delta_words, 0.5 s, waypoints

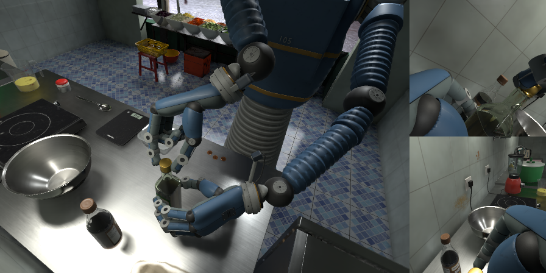R -69 413 324, -19 84 -50, -93 0 36, 13, tips 27 47 198, 28 101 200, 11 70 120, -19 65 106. L -65 564 316, -79 34 50, 54 0 84, 55, tips 26 -36 197, 36 -117 200, 7 -118 199, -22 -116 194. Camera 708, 5 71 71, 100 -7 0

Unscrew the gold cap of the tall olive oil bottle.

R left 4 ccw 31 tipright 1 close 13t501519494i503480493m500499490r500500491 L left 1 tipaway 0 close 15t502466491i500522496m500509498r501504499
